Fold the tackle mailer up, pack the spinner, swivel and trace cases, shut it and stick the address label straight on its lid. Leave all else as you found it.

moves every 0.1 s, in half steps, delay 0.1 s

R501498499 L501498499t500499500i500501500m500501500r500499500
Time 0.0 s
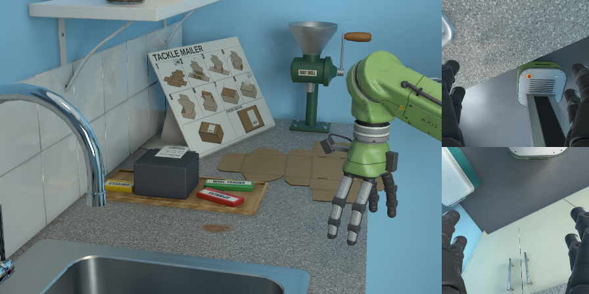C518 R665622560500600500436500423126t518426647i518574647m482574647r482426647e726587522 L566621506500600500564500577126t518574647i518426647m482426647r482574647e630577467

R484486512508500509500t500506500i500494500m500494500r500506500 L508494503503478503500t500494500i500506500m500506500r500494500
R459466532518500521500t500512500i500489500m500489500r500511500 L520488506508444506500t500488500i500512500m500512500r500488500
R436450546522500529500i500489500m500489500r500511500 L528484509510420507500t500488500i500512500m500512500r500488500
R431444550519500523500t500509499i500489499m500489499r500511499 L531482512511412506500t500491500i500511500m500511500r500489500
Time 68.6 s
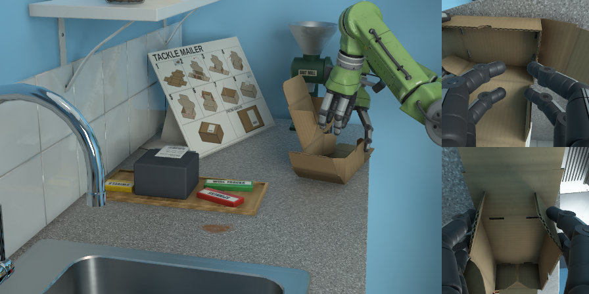C518 R585630648486595473589500454082t518448650i518545651m482561649r482438649e657593627 L568606610490597524453516413028t519523647i518479647m482478647r482522646e618586547

Rt500498500i500504500m500483502r500518503 L452520413514504480500i500498500
Ri500502500m500478503r500523503 L456528420512502486500
Rt500502500i500497500m500475502r500527502 L460528422509502489500
Rt500506500i500491500m500471502r500530502 L462522423507502493500
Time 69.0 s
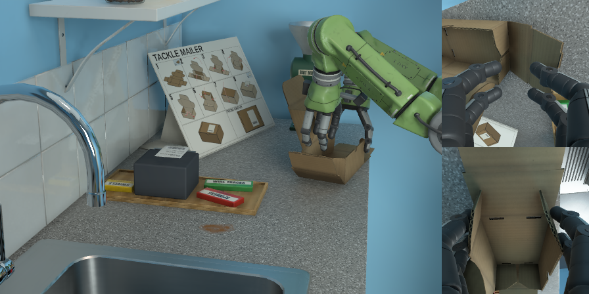C518 R585629648486595474589500454089t518444650i518550651m482561649r482438649e657593627 L558610592503594534454531417032t519524647i518476647m482475647r482524647e615588538

Rt500507501i500490500m500470502r500531502 L463512427
Rm500469502r500532502 L471512439501500499500
Ri500494500r500530502 L481522454503500497500
Rt500503500i500496500m500470502r500528502 L489526472504500499500
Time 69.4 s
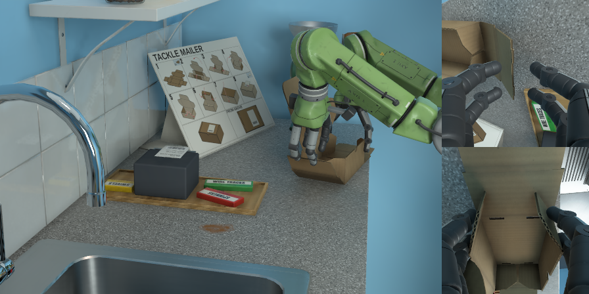C518 R585630648486595474589500454081t519448650i518545651m482561649r482438649e657593627 L551614578506593537454535419032t519524647i518476647m482475647r482525647e614587534

Rt500502500i500497500m500473502r500526502 L493516487
Rt500501500i500499501m500477503r500523503 L499504496500500500500
Rt500499500i500502500m500480502r500520503
Rt500497500i500504500m500482503r500518503
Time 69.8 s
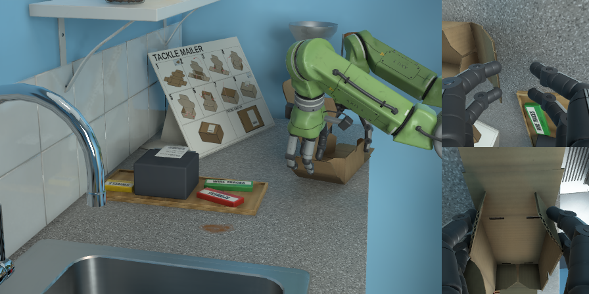C518 R585630648486595474589500454082t519448650i518546651m482561649r482438649e657593627 L550617576507592539454537419032t519524647i518476647m482475647r482525647e614589533

Rm500478503r500523503
Rt500501500i500499500m500475502r500526502
Rt500505500i500493500m500471502r500530502
Rt500507500i500490500m500470502r500531502 L503502500
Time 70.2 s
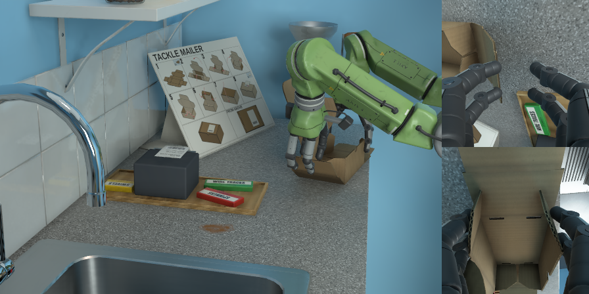C518 R585629648486596474589500454087t519445650i518549651m482561649r482438649e657593627 L550617576507592538454537419032t519524647i518476647m482475647r482525647e614589533

Ri500492500 L501518499504502499500
Rt500504500r500529502 L504536499510502496500
Ri500496500r500527502 L511530514513502493500i500497501
Rt500502500i500497500m500475502r500525502 L521512536513502493500i500493502
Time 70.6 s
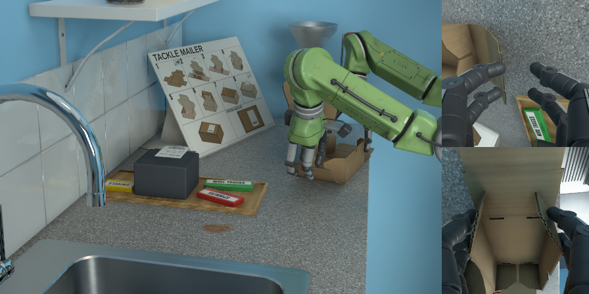C518 R585630648486595474589500454082t519448650i518546651m482561649r482438649e657593627 L550621576509590542454541421027t519524647i518481645m482475647r482525647e614592532

Rt500500501i500499500m500478502r500522502 L528488551511502495500i500491503
Rt500498500i500502500m500481502r500520502 L532474556510500496500i500490503
Rt500497500i500505500m500483502r500517503 L533468560509500497500t500499499i500498500
Rm500482503r500518503 L534476561t500498499i500501499
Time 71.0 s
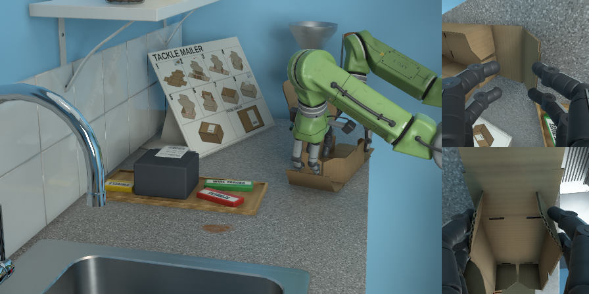C518 R585630648486595474589500454086t519446650i518547651m482561649r482438649e657593627 L556618586513587548455548425037t519526647i518473647m482475647r482525647e615594533

Rt500501500i500501500m500477502r500524503 L533480563500500500500
Rt500505500i500493500m500474502r500528502 L533486563
Rt500506500i500491500m500472502r500529502 L532494558497500503500i500501500
Rt500504501i500493501m500477503r500524503 L530504554491500506500
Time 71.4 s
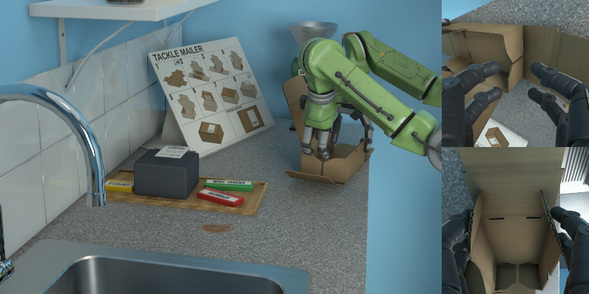C518 R585630648486595474589500454088t519445650i518549651m482561649r482438649e657593627 L562615599513587548455548425034t519525646i518475646m482475647r482525647e615596536

R500504497t500500501i500500501m500492502r500509502 L525516543487498507500
R499504496t500497500i500504500m500501500r500499500 L518526530486498508500t500502500i500498500m500498500r500502500
Rt500496500i500504500m500501500r500498500 L510526516487498515500i500498500
Rt500497499i500504500m500501500r500498500 L503520506494498525500
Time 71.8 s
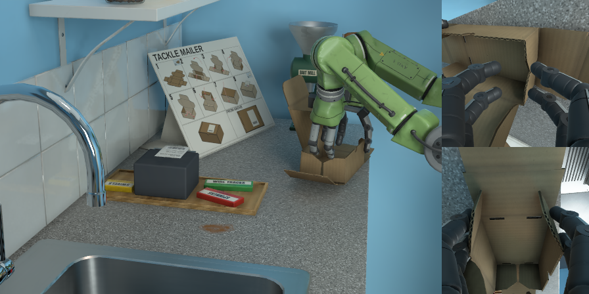C518 R585630648486595474589500454090t519444650i518550651m482563649r482437649e657593627 L567619607507591540453538420035t519525646i518475647m482475647r482525647e616597540

Rt500497500i500503501m500501501r500498501 L496508501509496544500
Rt500494499i500507500m500505500r500495499 L493496501523496561500t500498500i500502500m500503500r500497500e579548440
R503498497t500489498i500513498m500508498r500492498 L493496501529494573500i500503499m500504499r500496499
Ri500515496m500509497r500490497 L496504501526490575500t500493498i500510497m500511497r500489497
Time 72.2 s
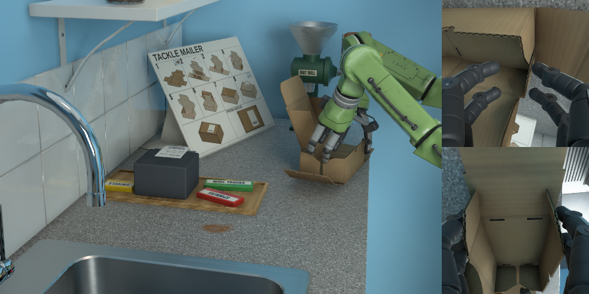C518 R585630648487596474589500454102t519438649i518557651m482568649r482432649e657593627 L564620608476585546445527421035t519526646i518474647m482474647r482525647e625604535

Rt500494498i500511496m500509496r500491496 L503512503510484568500t500497500i500504500m500504500r500496500
Ri500505497m500507497r500493497 L507520504495476558500t500496501i500503501m500503501r500497501
Rm500505497 L510520507481474546500t500498501i500501502m500502502r500498502
Rm500503499 L511516509474476534500t500496501i500503501m500504501r500496501
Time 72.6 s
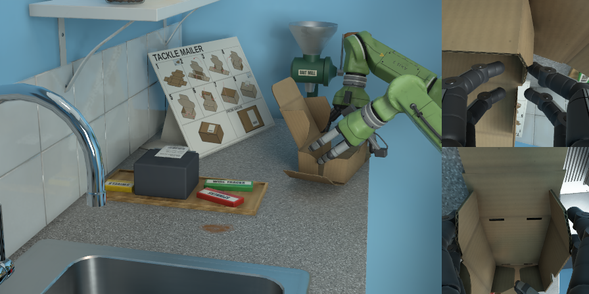C518 R585630648487596474589500454122t519431647i518569647m482579644r482421644e657593627 L564623609433562540449501414025t519521647i518480646m482480647r482519647e637611519

Ri500501499m500494502r500503501 L508508506476484524500t500499500i500505500m500505500r500495500
Rt500502500i500498500m500495502r500508503 L506504503477494517500i500505500m500506500r500494500
Rt500509502i500487503m500484505r500518506 L503502500481500512500i500505500m500506500r500494500
Rt500517503i500476504m500476506r500528507 L503500500486502508500i500505500m500506500r500494500
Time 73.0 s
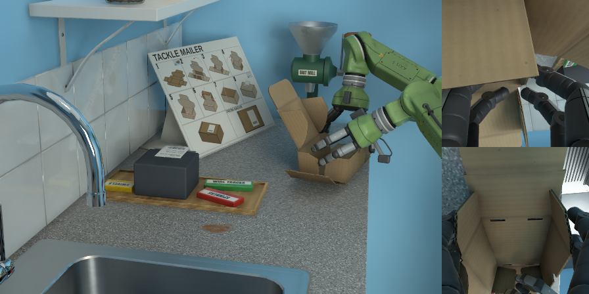C518 R585630648487596474589500454120t519431647i518568647m482576645r482424645e657593627 L564624610423558526456482412019t519520647i518484647m482486647r482514647e634611522

Rt500519503i500472504m500471507r500531507 L503502500490502504500i500505500m500506500r500494500
Rt500492498i500511497m500501499r500498498 L501502499i500505500m500506500r500494500
Rt500484496i500522495m500507497r500490496 L501504499499500499500i500505500m500506500r500494500
Rt500480495i500527493m500508497r500489495 L500502497500500497500i500505500
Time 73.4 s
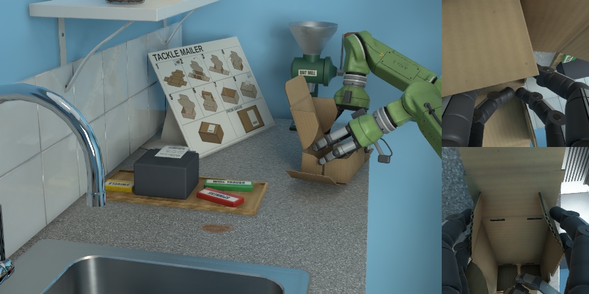C518 R585630648486596474589500454098t519440649i518555650m482565648r482437649e657593627 L564624610422557524456476414014t519520647i518489647m482492647r482508647e634611524

Rt500493498i500511497m500506498 L500502497i500506500
Rt500500501i500501500m500503499 Lt500495498i500506497m500508496r500492496
Rt500503501i500497501 Lt500489496i500512493m500516492r500484492
Ri500497501m500499500 Lt500484494i500517489m500523487r500477487
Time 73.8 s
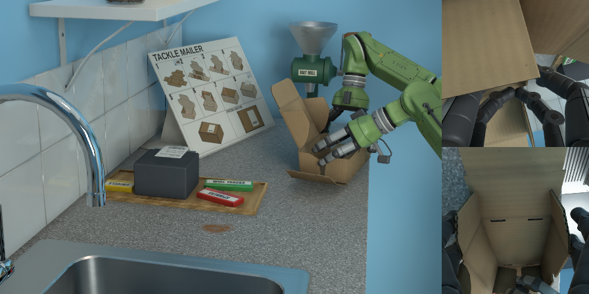C518 R585630648487596474589500454126t519429646i518572646m482573646r482427645e657593627 L564625610422558524456476414005t519518646i518496646m482494647r482506647e634611524

Rm500498500r500502501 Lt500485494i500518489m500526485r500474485
Li500515492
Rm500497501r500503502 L503498497m500526485r500474485
R503498497m500497501r500503502 L506498497t500506503i500494505m500501500r500499500
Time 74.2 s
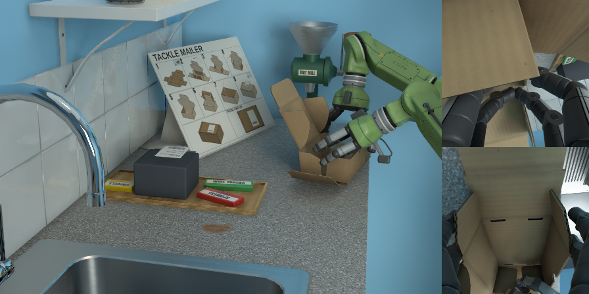C518 R585630648487596474589500454124t519430646i518570646m482572645r482427645e657593627 L564625610422558524456476414000t519512644i518501642m482495647r482505647e634611524

Rr500504502 L506498497t500502501i500495502m500505497r500495497
Rm500496501 Lm500505497r500495497
Rm500496502r500504501 Li500499500m500505497r500495497
Rr500504501 Lt500493497i500510496m500514493r500486493
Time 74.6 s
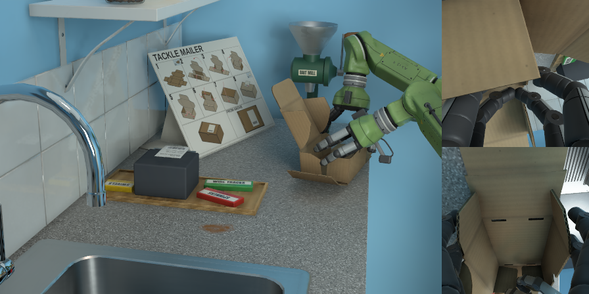C518 R585630648487596474589500454124t519430646i518570646m482571646r482429646e657593627 L565625610422558524456476414001t519515646i518497644m482494647r482506647e634611524

L500498497500502497500t500487494i500519490m500523487r500477487
Rr500503501 L499498496502516490500t500486494i500520489m500525486r500475486
L497498494503530480500m500525486r500475486
Rm500496502 L496500496495522472500
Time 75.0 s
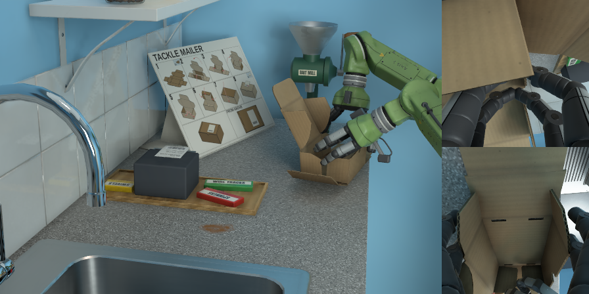C518 R585630648487596474589500454124t519430646i518570646m482571646r482430647e657593627 L565625610427562529449479417000t519511644i518502643m482495646r482505646e634611523

L494502500482506467500t500490496i500513492m500522488r500478488
L493506507474494464500t500491497i500511494m500520490r500480490
Rr500503501 L494508508471492461500t500494498i500508496m500517492r500483492
Rm500496501 L493510507474492464500t500492497i500511494m500520490r500480490
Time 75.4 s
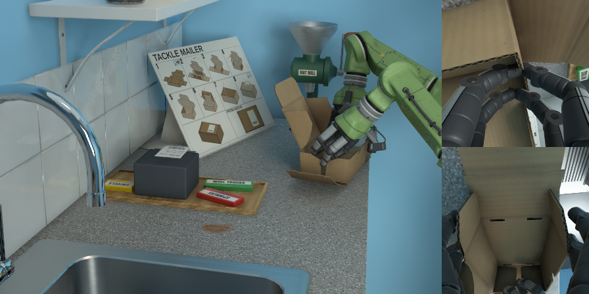C518 R585630647487596474589500454124t519430646i518570646m482570647r482430646e657593627 L564626610445580523441482421000t519511644i518502643m482495646r482505646e631608530

L496510504476492467500t500491496i500513492m500522488r500478488
Rm500495501 L497510500481494474500t500489495i500515491m500525486r500476487
Rm500496501 L496512499486494480500t500487494i500515490m500527485r500476486
L496512496492496489500t500499500i500498502m500507497r500496498
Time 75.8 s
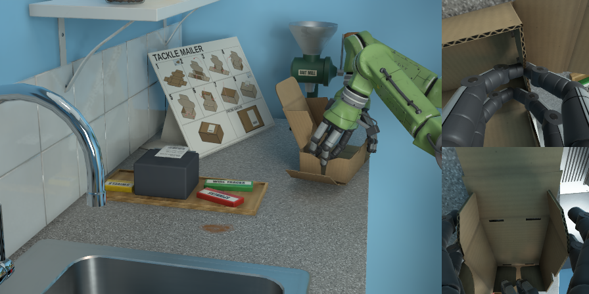C518 R585630648486596474589500454124t519430646i518570646m482570647r482430646e657593627 L564627611462592508440482422000t519512645i518504642m482493647r482503646e623601544

Rr500504501 Lt499493497i500506497m500517492r500488493
Lt499486494i500513492m500526486r500480488
Rr500504502 L497512497t500485493i500515490m500528484r500479487
Lt500485493
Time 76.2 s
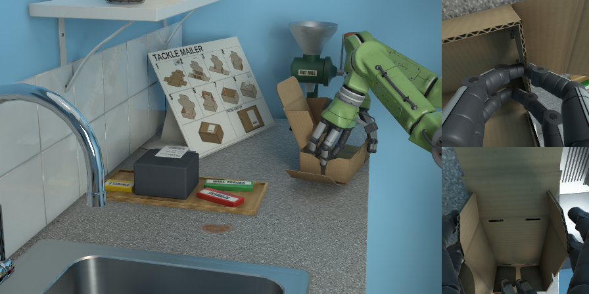C518 R585630648487596474589500454124t519430646i518570646m482569647r482430646e657593627 L563627611464593506441482422000t518512646i518504643m482491648r482501645e622599546

Rr500504502
Lm500528484
L499512496499498496500
Rr500505501 L497514497494498491500
